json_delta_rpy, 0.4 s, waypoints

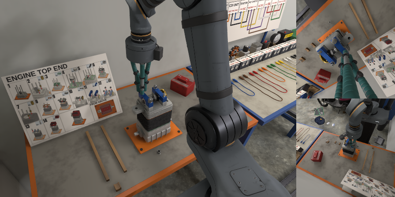R 547 -35 238, -1 -1 -100, -12 99 0, 11. Base. Camera 36 242 684, 65 -39 -65, -50 -87 2

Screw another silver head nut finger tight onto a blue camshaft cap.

{"arm": {"position": {"x": 1.2, "y": 1.0, "z": 0.6}, "rotation": {"roll": 0.0, "pitch": 0.0, "yaw": 1.4}, "grip": 0.18}, "base": {"forward": 0.0, "left": -0.1, "turn_left": 0.0}}
